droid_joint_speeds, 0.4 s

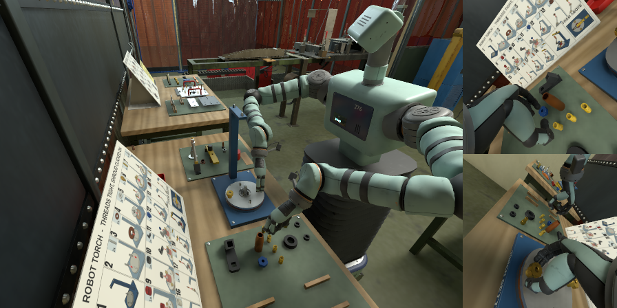R joints 74 44 -75 107 75 -56 35, 461 3 59, -1 0 -100, 45 89 -1, 31, tips 13 18 104, 20 61 106, 6 61 106. L joints 82 70 -88 119 63 -79 117, 514 227 85, 0 0 -100, -98 -19 0, 12, tips 14 -22 90, 14 -56 91, 5 -37 62. Torso joints 210. Base. Camera 781 569 624, -28 -79 -55, -95 32 1

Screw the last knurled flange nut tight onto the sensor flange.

[-0.01, 0.00, 0.00, 0.00, -0.03, -0.01, 0.03, 0.73, -0.001, 0.012, 0.000, 0.000, -0.015, 0.000, 0.000, -0.017, 0.001, 0.00, 0.00, 0.00, 0.00, 0.00, 0.00, 0.00, 0.85, 0.000, 0.000, 0.000, 0.000, 0.000, 0.000, 0.000, 0.000, 0.000, 0.000, 0.000, 0.000, 0.000]
